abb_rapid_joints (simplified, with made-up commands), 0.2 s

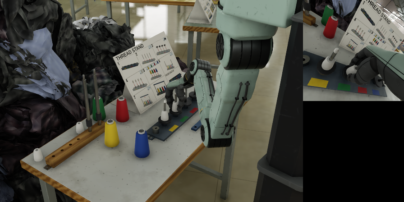R joints 42 17 93 20 -79 -33, 567 -329 830, 0 -1 -100, 99 -14 1, 25, tips 20 32 149, 31 76 151, 8 77 150, -13 51 67. Torso joints 638. Camera -336 761 1695, 60 -62 -51, -72 -69 -1
MoveAbsJ [42.3,17.1,93.4,20.0,-78.8,-32.8], v10, fine, tool0;
g_MoveTo 25.3;
Set_thumb [20.2,32.2,149.0];
Set_index [31.0,75.9,150.6];
Set_middle [8.4,77.3,149.8];
Set_ring [-13.4,51.3,67.2];
Set_torso [637.9];

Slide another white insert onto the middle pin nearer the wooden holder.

MoveAbsJ [42.2,17.5,94.2,19.9,-79.8,-32.3], v50, fine, tool0;
g_MoveTo 26.1;
Set_thumb [20.0,31.5,148.9];
Set_index [31.0,76.5,150.2];
Set_middle [8.3,77.8,149.6];
Set_ring [-13.4,51.4,67.1];
